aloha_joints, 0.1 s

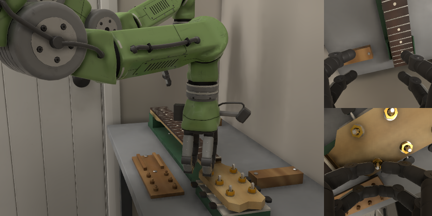R joints -27 -33 73 54 143 114 -73, 391 -35 915, 0 0 -100, -45 -89 0, 7, tips 18 -11 131, 18 12 131, -18 6 129, -18 -6 129. L joints 28 3 45 65 119 149 76, 482 413 1014, 0 0 -100, -97 26 0, 66, tips 19 41 146, 18 -41 146, -18 -41 146, -18 41 146. Torso joints 847. Base. Camera 159 -706 1222, 22 94 -24, 97 -23 0
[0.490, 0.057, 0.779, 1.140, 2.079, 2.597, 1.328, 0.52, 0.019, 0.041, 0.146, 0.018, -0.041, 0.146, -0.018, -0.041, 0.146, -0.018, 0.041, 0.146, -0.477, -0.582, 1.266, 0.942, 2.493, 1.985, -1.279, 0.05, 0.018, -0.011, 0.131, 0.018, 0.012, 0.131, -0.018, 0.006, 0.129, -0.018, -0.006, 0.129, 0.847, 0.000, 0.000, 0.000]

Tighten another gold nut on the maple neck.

[0.489, 0.056, 0.781, 1.140, 2.078, 2.599, 1.328, 0.53, 0.019, 0.041, 0.146, 0.018, -0.042, 0.146, -0.018, -0.042, 0.146, -0.018, 0.042, 0.146, -0.474, -0.582, 1.263, 0.942, 2.493, 1.985, -1.273, 0.00, 0.018, -0.009, 0.130, 0.018, 0.008, 0.129, -0.018, 0.002, 0.128, -0.018, -0.003, 0.128, 0.847, 0.000, 0.000, 0.000]
